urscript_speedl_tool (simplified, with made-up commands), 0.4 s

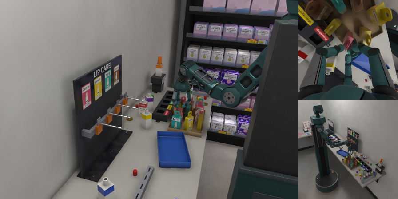R 194 567 1211, 0 100 0, 17 0 -99, 24, tips 0 -20 152, 18 10 152, -17 10 152. Base. Camera 708, 2 41 91, 100 -5 0

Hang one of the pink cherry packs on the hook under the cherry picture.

speedl(in_tool([0.000, 0.000, 0.039, 0.00, 0.00, 0.00]), a=5)
rq_move(214)
set_thumb([0.000, 0.000, 0.000])
set_index([0.000, 0.000, 0.000])
set_middle([0.000, 0.000, 0.000])
set_base([0.000, 0.000, 0.000])
